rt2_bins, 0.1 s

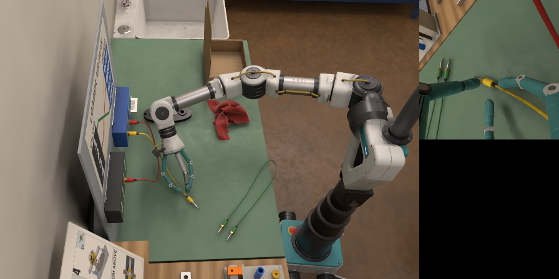R 625 63 45, -36 60 -72, 37 -62 -70, 32, tips 0 -22 199, 20 11 199, -19 11 199. Camera 590 760 1314, -3 -59 -81, -100 -6 7

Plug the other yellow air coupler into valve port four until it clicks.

0 128 128 128 128 128 128 208 128 128 128 128 128 128 128 128 128
